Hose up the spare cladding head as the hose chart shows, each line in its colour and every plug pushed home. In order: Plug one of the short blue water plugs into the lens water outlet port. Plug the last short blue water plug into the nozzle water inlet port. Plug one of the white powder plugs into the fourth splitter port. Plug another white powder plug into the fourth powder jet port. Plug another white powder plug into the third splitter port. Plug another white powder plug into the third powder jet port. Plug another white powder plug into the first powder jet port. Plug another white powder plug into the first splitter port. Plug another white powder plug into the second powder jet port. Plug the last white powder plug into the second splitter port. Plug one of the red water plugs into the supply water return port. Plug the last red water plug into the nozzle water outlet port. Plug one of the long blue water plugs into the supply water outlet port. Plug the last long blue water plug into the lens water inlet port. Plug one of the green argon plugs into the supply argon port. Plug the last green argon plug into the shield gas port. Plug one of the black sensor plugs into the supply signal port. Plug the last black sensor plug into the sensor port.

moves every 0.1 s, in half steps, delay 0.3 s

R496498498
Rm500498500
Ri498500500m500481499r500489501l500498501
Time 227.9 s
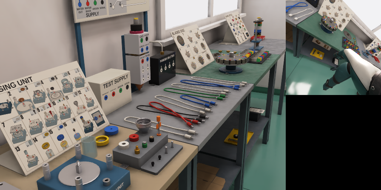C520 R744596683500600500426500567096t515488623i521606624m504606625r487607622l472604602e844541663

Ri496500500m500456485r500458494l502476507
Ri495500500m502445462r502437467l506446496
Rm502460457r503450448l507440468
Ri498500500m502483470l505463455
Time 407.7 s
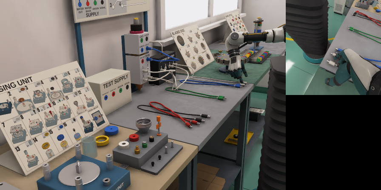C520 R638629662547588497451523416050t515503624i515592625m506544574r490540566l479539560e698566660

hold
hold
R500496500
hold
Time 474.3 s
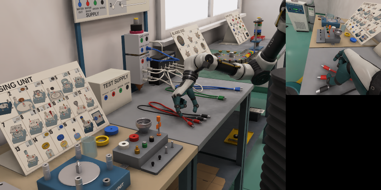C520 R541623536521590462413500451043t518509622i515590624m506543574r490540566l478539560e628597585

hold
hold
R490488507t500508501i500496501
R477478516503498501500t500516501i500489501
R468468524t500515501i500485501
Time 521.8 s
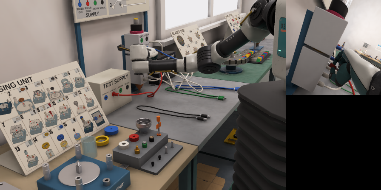C520 R501593630503581558544447572002t518534607i518558609m507545562r490543556l478542551e566574559

R497490495
R499488498
R500488500
R501490502
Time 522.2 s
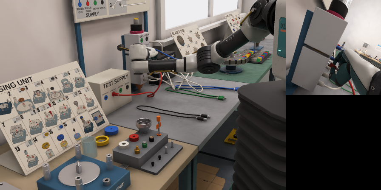C520 R501593629503582558544447573002t518535607i518558609m507545562r490543556l478542551e565574559

R502494503
R502496503501500502500
R502498503
R502500503
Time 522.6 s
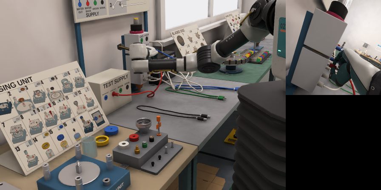C520 R501592629503582558544447573002t517535607i518558609m507545562r490543556l478542551e566573559

R501500502
R500502500
R501502497
R499502496
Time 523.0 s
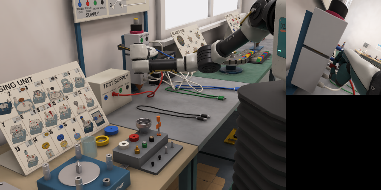C520 R501592630502581558544447573002t517535607i518558609m507545562r490543556l478542551e566573559

R498498497
R499494498
hold
hold
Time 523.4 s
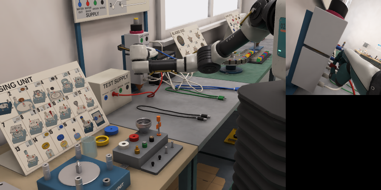C520 R501593630502581558544447572002t518535607i518558609m507545562r490543556l478542551e566574559

hold
R496494501
R491494504
hold
hold
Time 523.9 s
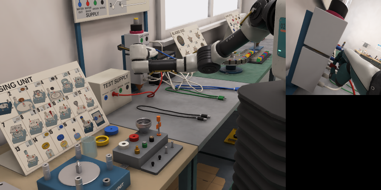C520 R501593630503581558544447572002t517535607i518558609m507545562r490543556l478542551e565574559

R494494502502504503500
R489492502503508505500
R485494503503508505500
R485494503503508505500
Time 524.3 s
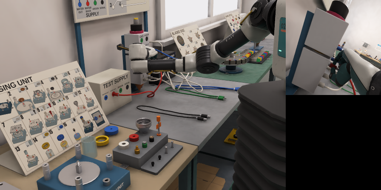C520 R500592630503581558544447572002t517535606i518558609m507545562r490543556l478542551e564574558

R484494506503508505500
R484496506503508505500
R488496503503506505500
R486496504
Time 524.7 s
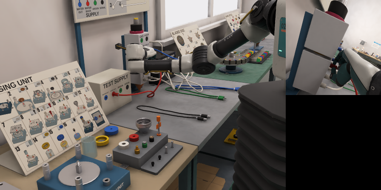C520 R499592631504581559551447568002t515535606i518558609m507545562r490543556l478542551e559573555

hold
R488496503501500502500
hold
hold
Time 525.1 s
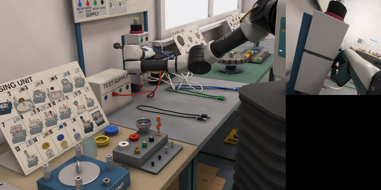C520 R498592631505580560555447565002t514536606i518559609m507545562r490543556l478542551e554572552

R497494502498492497500t505517490i504481487
R503494498496484493500t502506497i501493496
R508494497494482492500t500499500i500501500
R507494496496488493500t499496501i499503500
